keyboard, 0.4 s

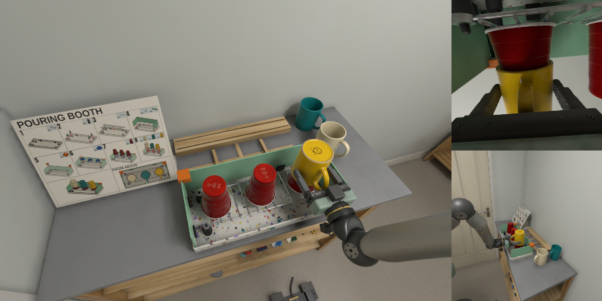R 249 534 348, -27 0 96, -96 -1 -27, 86. Base. Camera 682, -1 78 62, 100 1 0

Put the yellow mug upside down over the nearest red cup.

> f9 x6
